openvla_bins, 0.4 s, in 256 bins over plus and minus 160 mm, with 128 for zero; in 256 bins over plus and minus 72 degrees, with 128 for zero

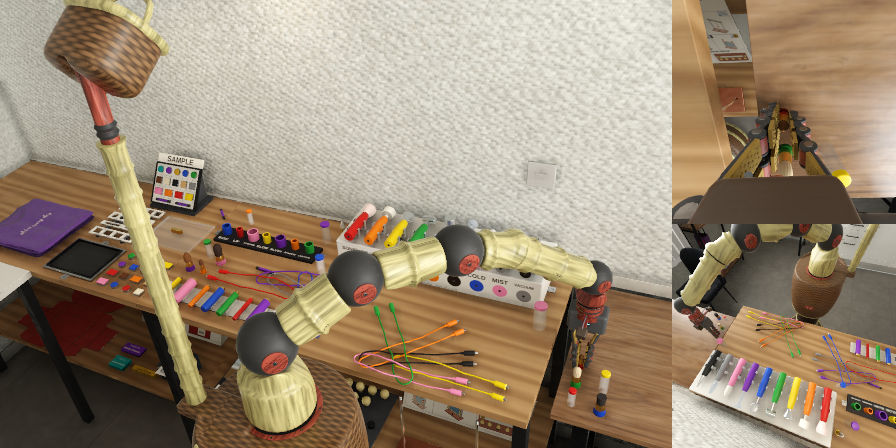R 644 354 1728, 10 82 57, 89 18 -42, 12. Base. Camera 1319, -11 -82 -57

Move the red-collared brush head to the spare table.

128 128 128 128 128 128 55 128 128 128
